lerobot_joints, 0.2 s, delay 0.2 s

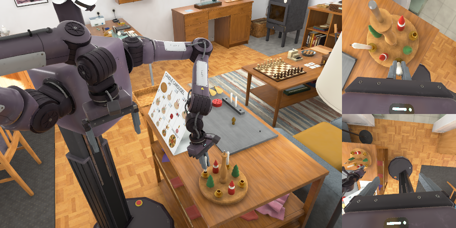R joints 163 47 -116 138 -75 54 -153, 293 -165 1242, 0 0 -100, -50 -87 0, 110. L joints 78 47 -109 114 -56 -30 -45, 419 150 880, 25 -7 -97, -26 -96 0, 11. Torso joints 815. Base. Camera 690 -515 1651, -43 70 -57, 88 47 -9
{"right_j1.pos": 163.5, "right_j2.pos": 46.8, "right_j3.pos": -116.2, "right_j4.pos": 137.9, "right_j5.pos": -75.2, "right_j6.pos": 54.2, "right_j7.pos": -153.5, "right_grip.pos": 100, "left_j1.pos": 77.7, "left_j2.pos": 47.4, "left_j3.pos": -108.9, "left_j4.pos": 114.4, "left_j5.pos": -56.0, "left_j6.pos": -30.0, "left_j7.pos": -45.5, "left_grip.pos": 10, "t1.pos": 814.5, "forward.pos": 0.0, "left.pos": 0.0, "turn_left.pos": 0.0}

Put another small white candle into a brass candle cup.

{"right_j1.pos": 163.5, "right_j2.pos": 46.8, "right_j3.pos": -116.2, "right_j4.pos": 137.9, "right_j5.pos": -75.2, "right_j6.pos": 54.2, "right_j7.pos": -153.5, "right_grip.pos": 100, "left_j1.pos": 76.5, "left_j2.pos": 46.9, "left_j3.pos": -109.4, "left_j4.pos": 112.9, "left_j5.pos": -54.2, "left_j6.pos": -30.6, "left_j7.pos": -46.9, "left_grip.pos": 0, "t1.pos": 814.5, "forward.pos": -0.1, "left.pos": 0.0, "turn_left.pos": 0.0}
